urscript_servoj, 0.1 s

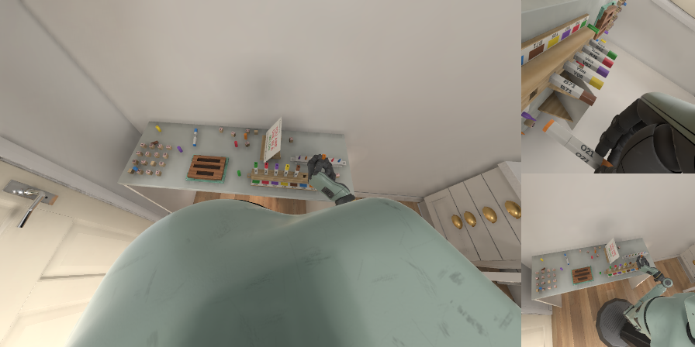R joints 102 0 115 92 -94 -148, 254 -425 173, 72 -69 -7, 69 71 10, 9, tips 19 41 149, 31 70 149, 8 69 150, -13 51 67. Torso joints 628. Base. Head -33 62. Camera 84 -35 739, 39 -25 -88, -54 -84 0
servoj([1.7838, 0.0032, 2.0043, 1.6143, -1.6486, -2.5798])
rq_move(235)
set_thumb([0.019, 0.041, 0.149])
set_index([0.031, 0.070, 0.149])
set_middle([0.008, 0.069, 0.150])
set_ring([-0.013, 0.051, 0.067])
set_torso([0.628])
set_base([0.000, 0.000, 0.0000])
set_head([-0.5755, 1.0837])

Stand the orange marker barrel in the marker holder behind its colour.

servoj([1.8188, 0.0344, 1.8894, 1.6390, -1.7702, -2.7520])
rq_move(255)
set_thumb([0.021, 0.062, 0.142])
set_index([0.029, 0.060, 0.146])
set_middle([0.007, 0.060, 0.145])
set_base([0.000, 0.000, 0.0003])
